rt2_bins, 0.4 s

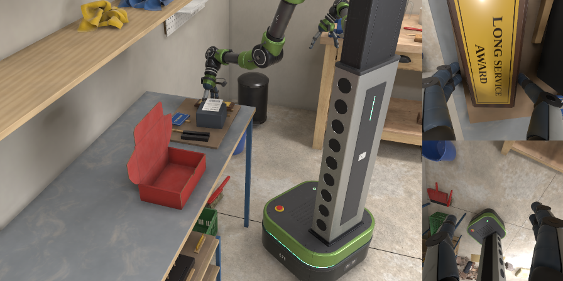R 483 -463 124, 0 0 -100, -51 -86 0, 126, tips 0 -75 146, 12 74 147, -12 74 147. L 474 345 23, -8 9 -99, -53 84 12, 95, tips 0 50 146, 12 -63 146, -12 -62 146. Base. Camera -1025 1384 1026, 68 -48 -55, -58 -81 -2

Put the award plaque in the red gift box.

0 128 128 128 128 128 128 0 128 128 128 128 128 128 128 128 128 128 128 128 128 128 128 127 128 110 125 128 144 126 128 143 126 128 128 128
